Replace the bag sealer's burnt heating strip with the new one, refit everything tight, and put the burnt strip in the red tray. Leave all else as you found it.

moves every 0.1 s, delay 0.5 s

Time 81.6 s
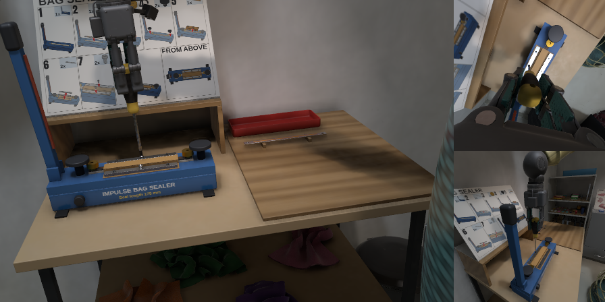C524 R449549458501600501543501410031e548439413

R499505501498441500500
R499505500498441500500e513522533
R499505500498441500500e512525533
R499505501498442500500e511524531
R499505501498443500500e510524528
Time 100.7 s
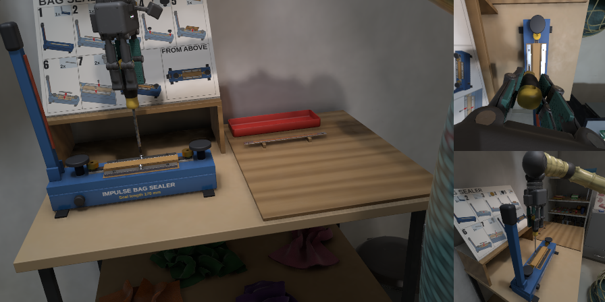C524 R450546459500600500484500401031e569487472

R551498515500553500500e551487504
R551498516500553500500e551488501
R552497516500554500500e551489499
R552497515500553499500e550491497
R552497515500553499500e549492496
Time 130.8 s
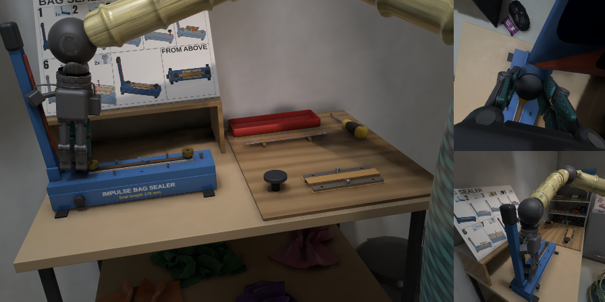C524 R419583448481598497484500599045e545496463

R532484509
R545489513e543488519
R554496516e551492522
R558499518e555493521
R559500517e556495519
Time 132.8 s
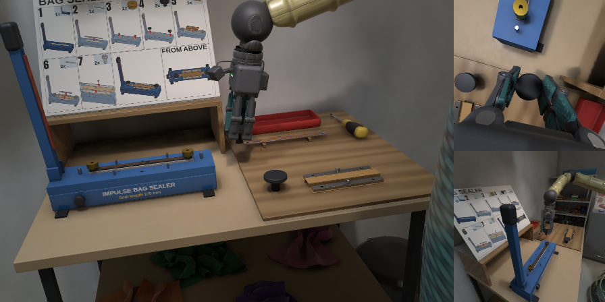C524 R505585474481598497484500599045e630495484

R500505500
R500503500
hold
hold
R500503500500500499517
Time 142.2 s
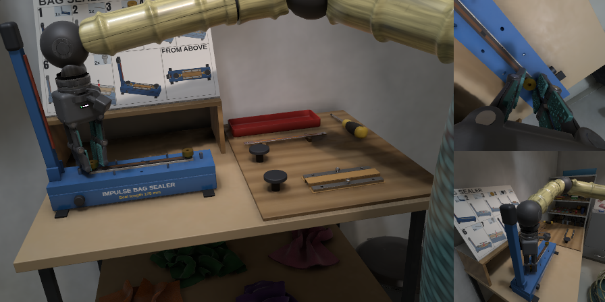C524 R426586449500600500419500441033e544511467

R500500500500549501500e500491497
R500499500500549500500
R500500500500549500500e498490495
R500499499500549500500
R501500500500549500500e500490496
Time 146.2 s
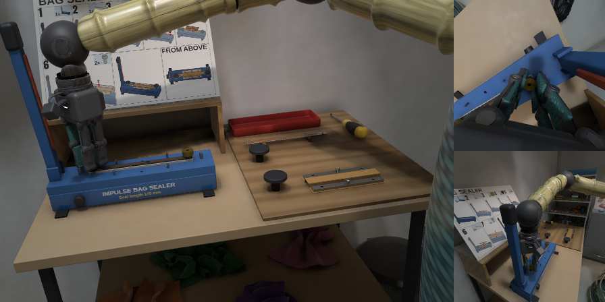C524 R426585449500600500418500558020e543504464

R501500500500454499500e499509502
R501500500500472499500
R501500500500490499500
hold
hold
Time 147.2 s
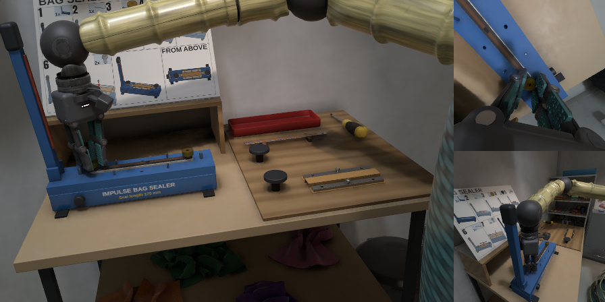C524 R426585449500600500428500430020e544512467

R500500500500550500500e499492497
R500500500500549500500
R500500500501549500500e499491496
R500499499501549500500
R500500499500549500500e498490495
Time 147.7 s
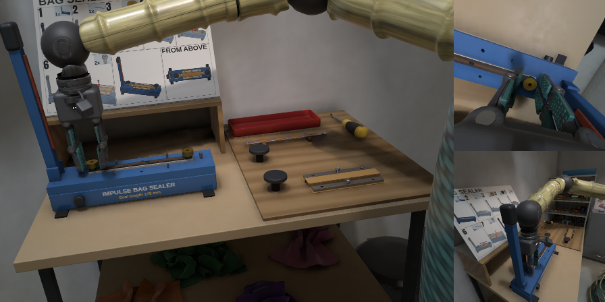C524 R426585449500600500400500492033e544509466

R500499500500549501500
R501500500500549501500e499490496
R500499499500550500500
R500500500500550500500e497489494
R500499500500549500500
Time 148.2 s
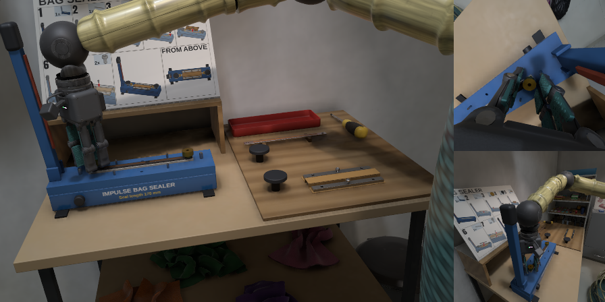C524 R426586449500600500435500576033e543503464

R500500500500549500500e498488493
R500499500501549500500e497488492
R500500500501549500500
R500499499500549501500e497486491
R500499499500550501500
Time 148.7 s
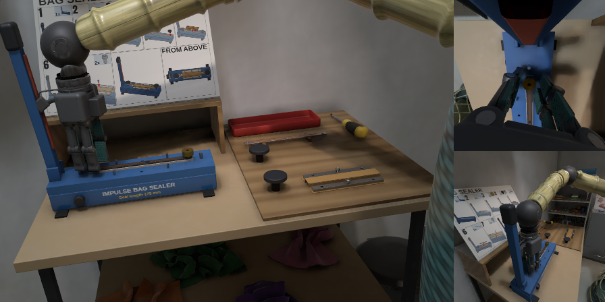C524 R426586449500600500524500597033e542497461

R500500500500549500500e496487490
R500499500500548500500
R500500500500549500500e495486487
R500499500501543500467
R500500499500507500500e500499499
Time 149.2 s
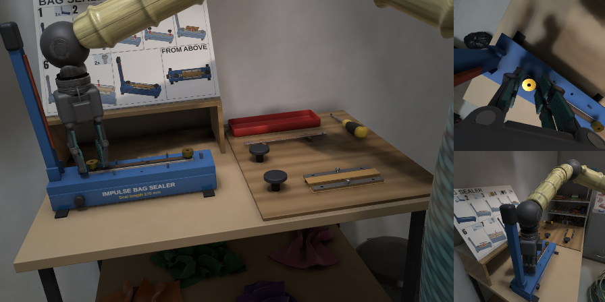C524 R426585448500600500593500537033e540489456

R500499499500469500500
R501500500500453500500e506515514
R500500500500451500500
R500500500499451500500e505516513
R500500500499450500500e504517513
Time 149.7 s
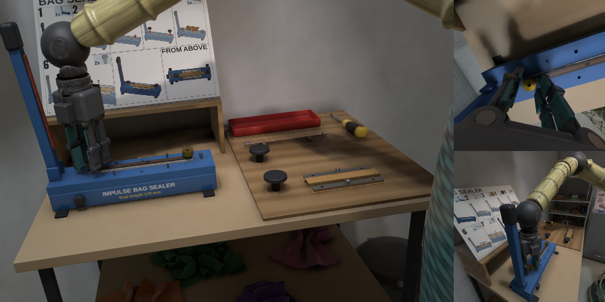C524 R426586449500600500586500450030e537482449

R500500500500450499500e504516511
R500500500500450499500
R500500500499450500500e503514509
R500500500500451500500e504514509
R500500500500451500500
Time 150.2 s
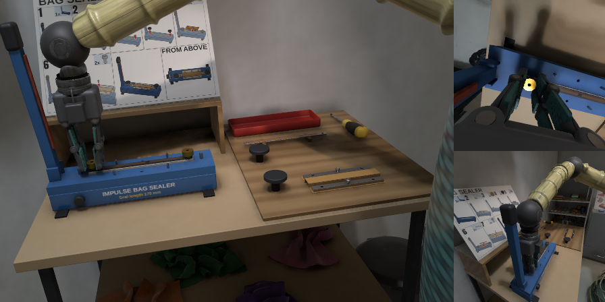C524 R426585448500600500597500524020e540488455

R500500500500451499500e502514507
R500500500500451499500
R500500500499451500500e502512506
R500500500499450500500e503512506
R500500500500451500500e502513506
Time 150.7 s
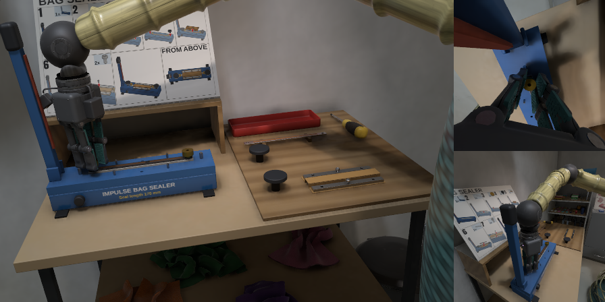C524 R426585448500600500536500593020e542496460

R500500500500451500500
R500500500500451499500e501511504
R500500500500451499500
R500500500499450499500e501510503
R500500500499451499500
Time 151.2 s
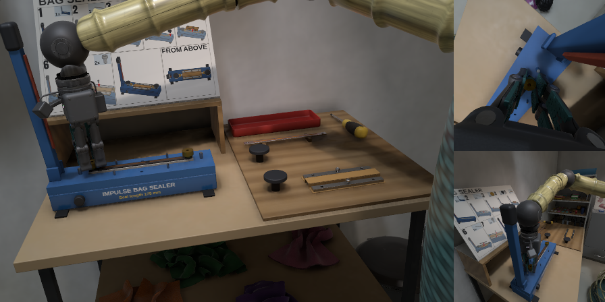C524 R426585448500600500445500584020e543503464

R500500500500451499500e501510503
R501500500500451500500
R501500500500454500500e501508503
R501500500500472499500
R500500500500491499500
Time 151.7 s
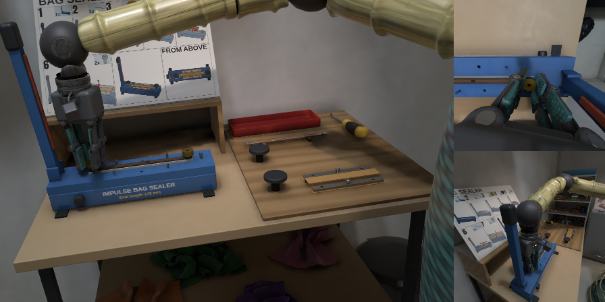C524 R426585449500600500400500505020e544508466

hold
R501500500500500500500
hold
hold
R500500500500521500513
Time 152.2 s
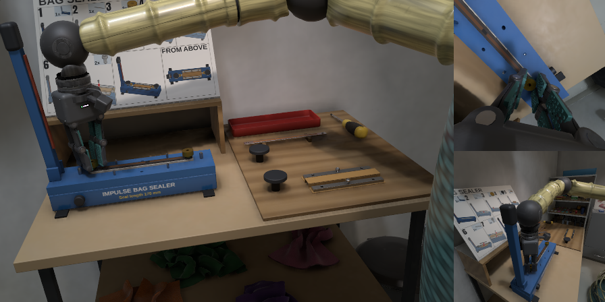C524 R426585449500600500427500431020e544512467

R500500500500542500500e499494498
R500500500500549500500
R500500500500550500500e499492497
R500499499500550500500e499493497
R500499499501549500500
R500500500501549500500e498490496
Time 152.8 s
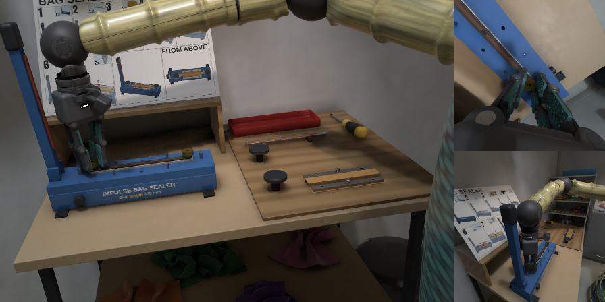C524 R426585449500600500420500440021e544511467

R500499499500549501500
R500500500500549501500e500491497
R500499500500549500500
R500500499500549500500e499491496
R500499500501549500500
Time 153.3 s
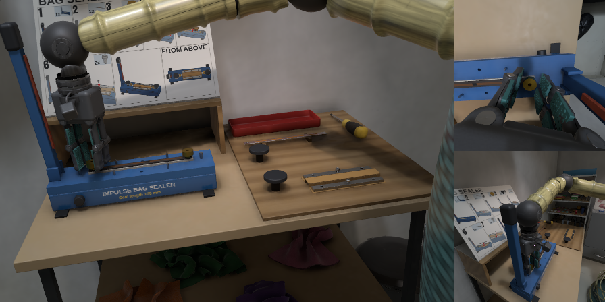C524 R426586449501600500405501530033e543507465

R500500500500549500500e499490495
R500499500500549501500
R500500500500549500500e498489494
R500500499500549500500
R500500499501549500500e497487492
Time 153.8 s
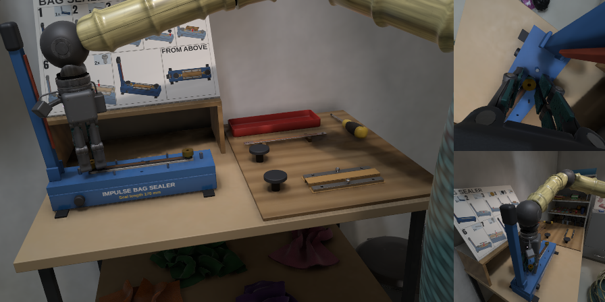C524 R426585448500600500468500595033e543501463

R500499500501549500500
R500500500500550501500e497487491
R500499500500550501500
R500500500500549500500e496487490
R500499500500549500500
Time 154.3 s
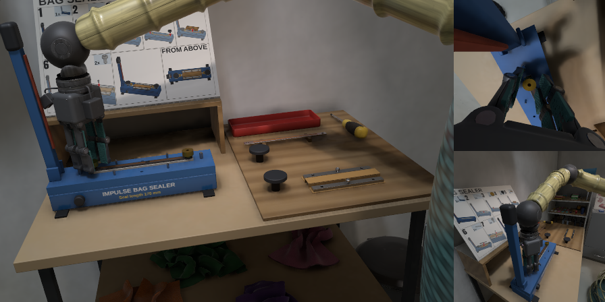C524 R426586448500600499558500581033e541495459

R500500499500548500500e495486488
R500499500501542500467
R500500500500507500500e500499499
R500499500500470500500
R501500501500453500500e506515514
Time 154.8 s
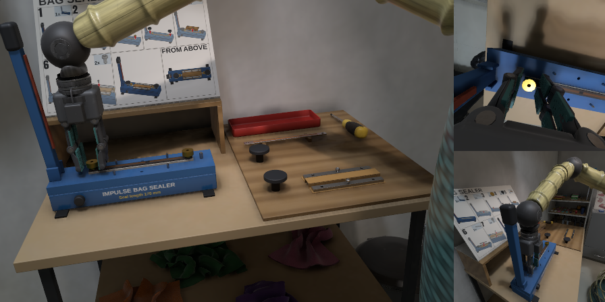C524 R426585449500600500600500500033e539487454

R500500500500450500500
R500500500500450500500e505516513
R500500500500451499500
R500500500499451499500e504516510
R500500500499451499500
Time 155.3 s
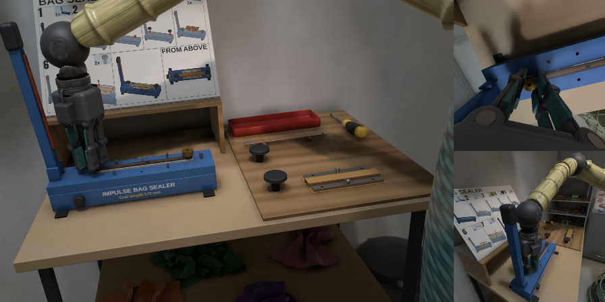C524 R426586448500600500595500469021e538484451

R500500500500451500500e505515510
R500500500500451500500
R500500500500451500500e503513508
R500500500500450500500
R500499500499451499500e502513506
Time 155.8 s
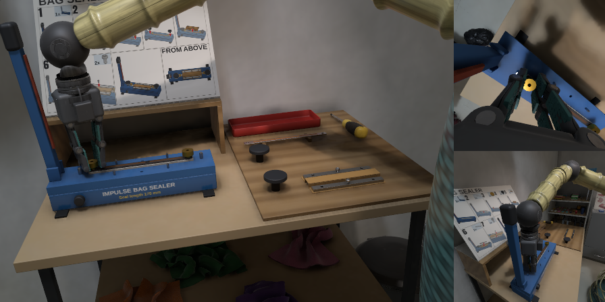C524 R426585448500600500581500559020e541492458

R500499500500451499500
R500499500500451500500e502513506
R500499500499451500500
R501499500499451499500e502510504
R501499500500450499500
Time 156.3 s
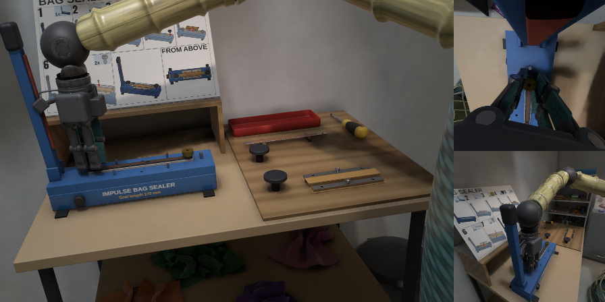C524 R426585448500600500499500600020e542499462

R500499500500451499500e500510503
R500499500500452499500
R500499500500451499500e501509503
R501499500500450500500
R501499500500451499500e502509503
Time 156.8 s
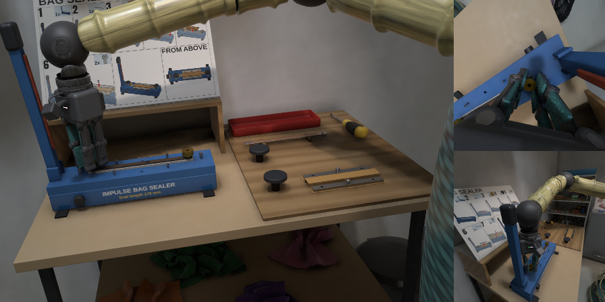C524 R426585449500600500418500558020e543506465

R501499500500454499500
R500499500500471499500
hold
R501499500500499500500
hold
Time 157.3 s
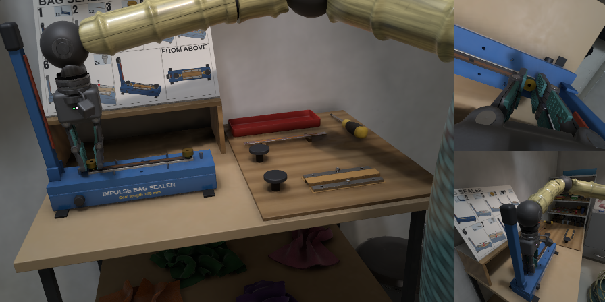C524 R426585449500600500405500468020e544510467

hold
R500499500500521500513e499498499
R500500500500543500500
R501500499500550500500e500493498
R500500499500549500500
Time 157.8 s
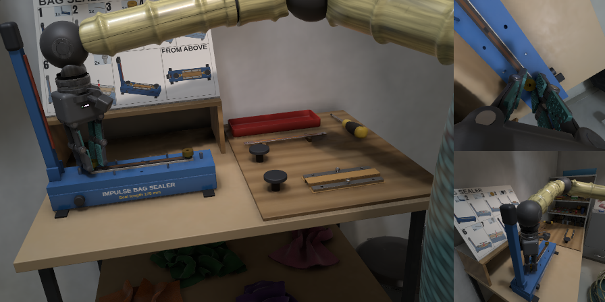C524 R426585449500600500428500430020e544512467

R500500500500549500500e499492497
R500499500501549500500
R500500499501549500500e498491496
R499499499500549501500
R500500500500549501500e499492497
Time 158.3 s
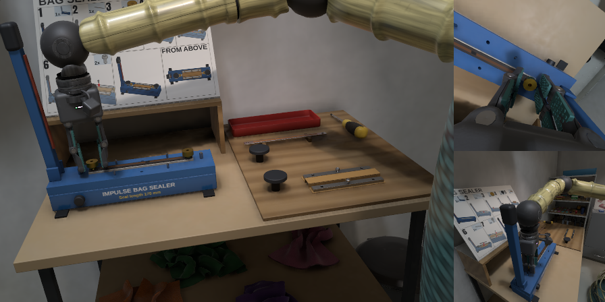C524 R426585449500600500403500474033e544510467

R500499500500549500500
R500500500500549500500e498490495
R500499499500549500500e499490496
R501500500500550500500
R500500500500549500500e498488494
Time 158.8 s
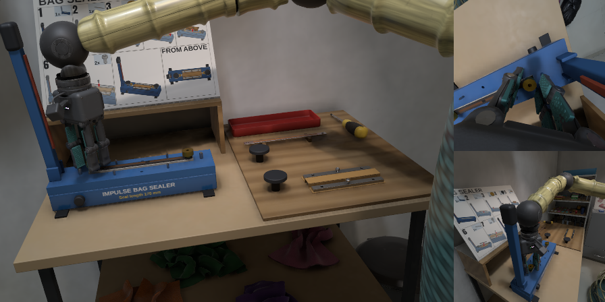C524 R426586449500600500422500563033e543505465

R499499499501548500500e498490494
R500500500501549500500
R500500500500550501500e498487493
R500499500500549501500
R500500500500549500500e497487491
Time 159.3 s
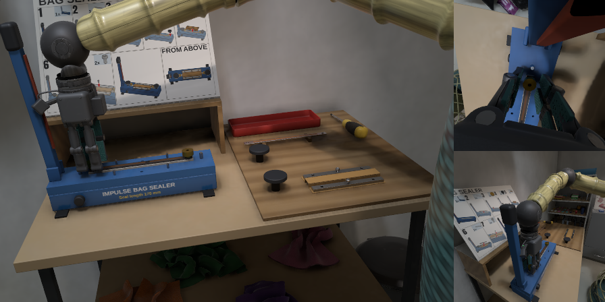C524 R426586449500600499506501600033e542499462

R500499499500549500500
R500500499500549500500e496487490
R500499500501549500500
R500499500501549500500e495486488
R500499500500542500467
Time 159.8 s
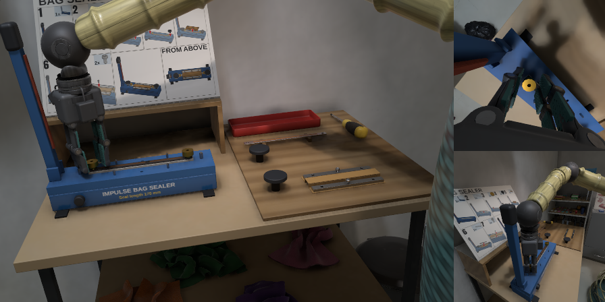C524 R426586449500600500584501554033e541492458

R500500500500507500500
R500500500500470500500e504510509
R500500500500453500500
R500500500499450500500e506516513
R500500500500450500500
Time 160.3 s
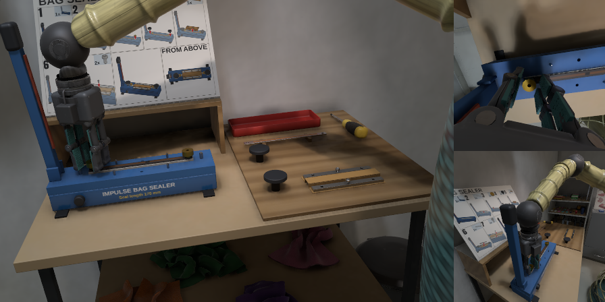C524 R426586448500600500593500463033e538484451

R500500500500451500500e505514511
R500500500500450499500e504518512
R500500500499451499500
R500500500499451499500e503514508
R500500500500451500500
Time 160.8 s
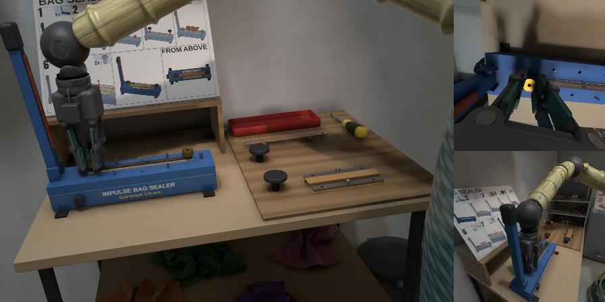C524 R426585448500600500600500507020e540488455

R500500500500451500500e503512507
R500500500500451500500
R500500500500450500500e502512506
R500500500500451499500e502514506
R500500500500451499500
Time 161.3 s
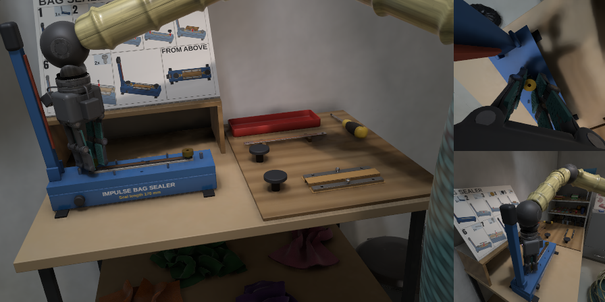C524 R426585449500600500553500585020e542496460

R500500500500451500500e502511505
R500500500500451500500
R501500500499450499500e501511504
R500500500500451499500
R500500500500451500500e500509503
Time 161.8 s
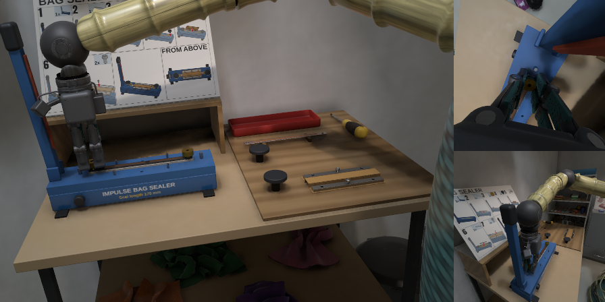C524 R426585449500600500462500593020e543503464

R500500500500451500500e501511504
R501500500500451499500
R501500500500451499500e502508503
R500500500500454499500
R500500500500472499500
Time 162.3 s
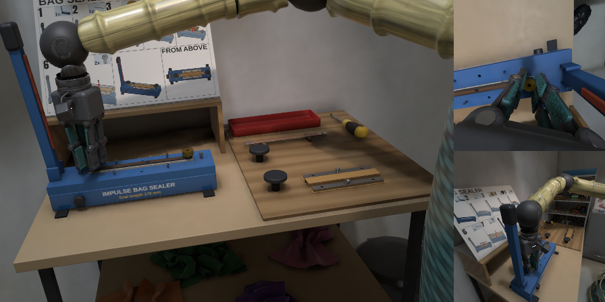C524 R426585449500600500403500524020e543508466

R500500500500490499500
hold
hold
R501500500500522500513e499501500
R501500500500543500500
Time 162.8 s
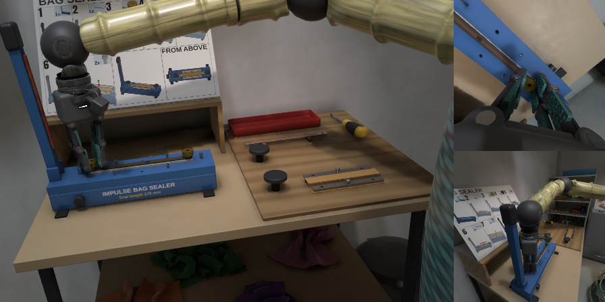C524 R426585449500600500423500437020e544512467

R500500500500549500500e498492497
R499499499500549500500
R500500499500548500500e498492497
R500499500500548500500
R500500500500550500500e499493497
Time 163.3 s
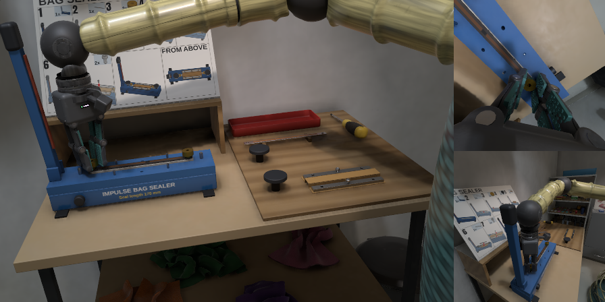C524 R426585449500600500420500440020e544512467

R500499499500550500500
R500500499501549500500e500490496
R500499500501549500500
R500500500500549500500e498490495
R499499500500549501500e499491496
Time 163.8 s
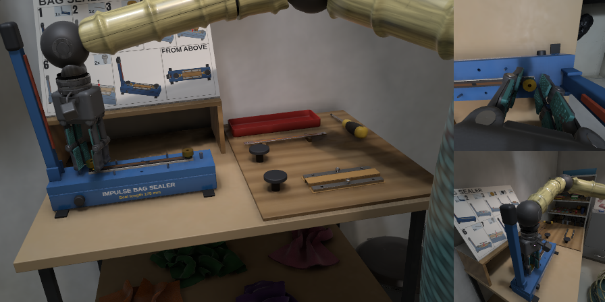C524 R426586449500600500404500529033e544507466

R500500500500549500500
R500499500500549500500e498488494
R500499499501549500500
R501500499500549500500e498488494
R500500500500549501500e499490495
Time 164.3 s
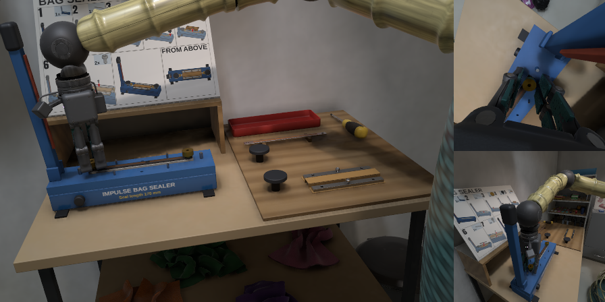C524 R426585449500600500468500595033e543502463

R500500501500549501500
R500499500500549500500e497487491
R500499499501549500500
R500500499501549500500e496486490
R500499500500549500500
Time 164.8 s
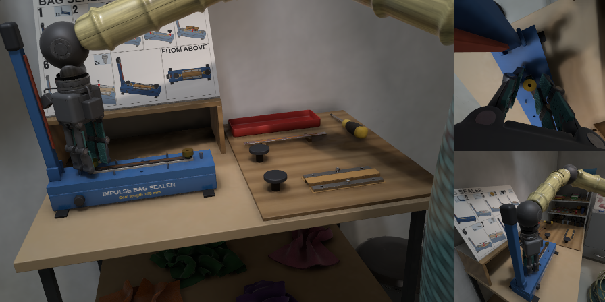C524 R426586448500600500558500581033e541495460

R500500500500549501500e497487490
R500500500500542500467
R500499500500508500500
R500499500500470500500e504508508
R500500500500453500500
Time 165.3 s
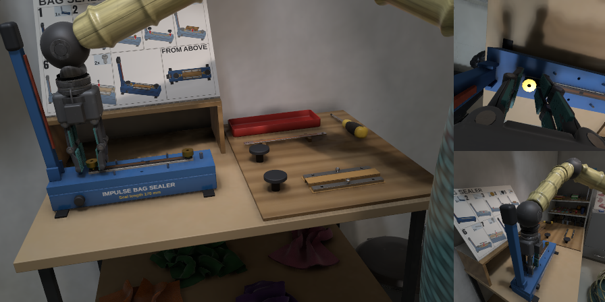C524 R426586448500600500600500501033e540488455

R500500500500451500500e505516513
R500499500500450499500
R500498500499451499500e504516511
R500498500499450500500
R500497500500451500500e504513509
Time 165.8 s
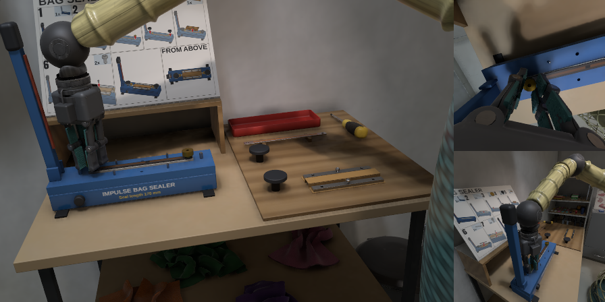C524 R426585448500600500595500469020e539485453

R500497500500451500500
R500497500500450500500e503512507
R500497500500451500500
R500497500500451500500e502513507
R500497500500451499500
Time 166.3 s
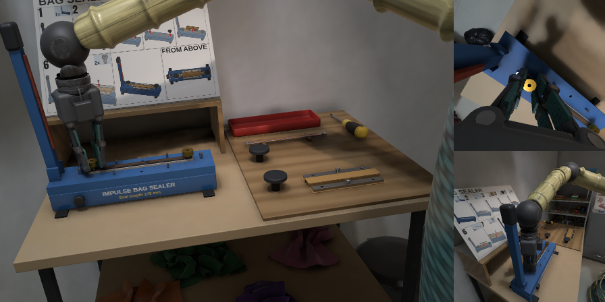C524 R426585449500600500580500560020e541493459

R500497500500451499500e502511505
R500497500500451500500
R501497500499451500500e502510505
R501497500500451499500
R500497500500451499500e501509503
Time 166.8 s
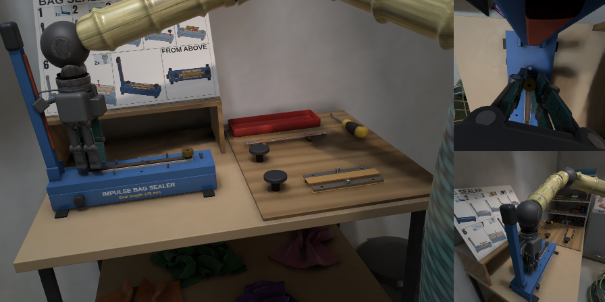C524 R426585449500600500499500600020e543500463

R500497500500451499500
R500497499500451499500e502509503
R500500499500451499500
R500502500499450499500e501510503
R500500500499451500500
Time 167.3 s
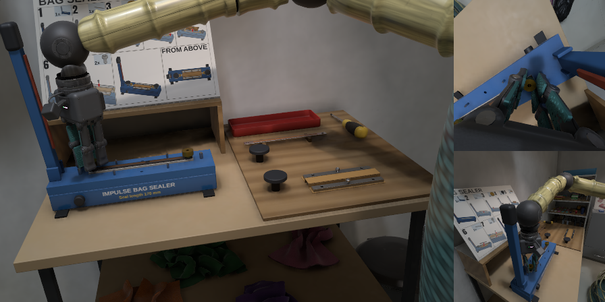C524 R426585449500600500419500558020e543506465

R501500499500455500500e502508503
R501499499500471500500
hold
R500500500500499500500
hold
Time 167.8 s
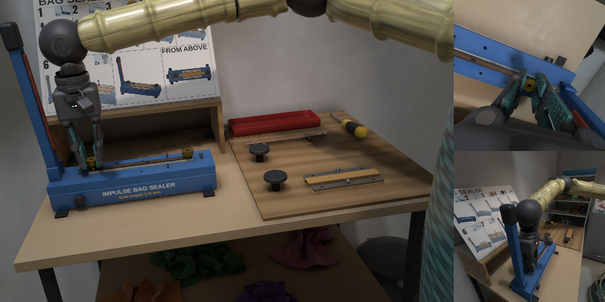C524 R426585449501600500405501468020e544511467

R500499500
R500495500
R502490500500501500500
R508482501500505500500
R517476502500511500500e516486507
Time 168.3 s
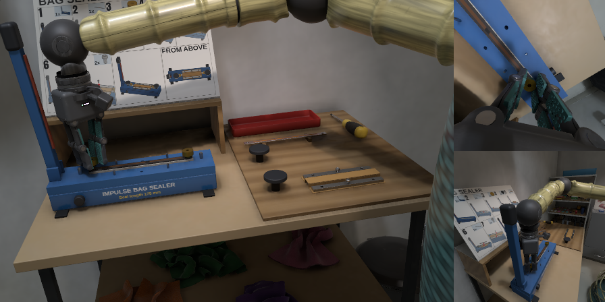C524 R426585449500600500428500430020e544513468

R530476504500519500500e529484513
R543480507500527500500e539482517
R551487509500532500500e547483519
R555494509499535499500e550487519
R557499509499536499500e552488517
